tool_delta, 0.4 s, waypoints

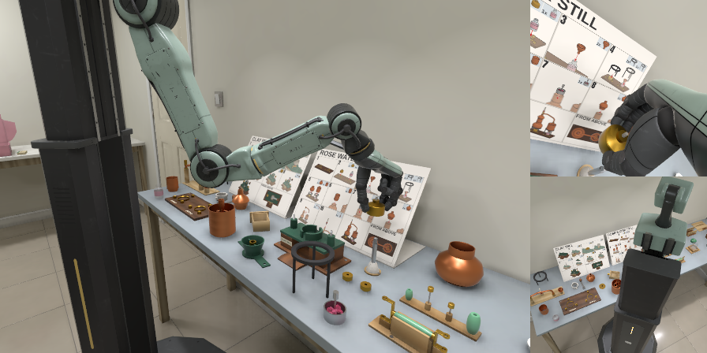R 295 302 784, 1 100 -1, 95 -1 32, 39, tips 20 27 148, 31 85 150, 8 86 150, -14 51 68. Base. Camera 486, 0 27 96, 100 1 0

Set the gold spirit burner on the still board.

R641441486501501468485t501517497i499492499m500492498r500500500 B500500500
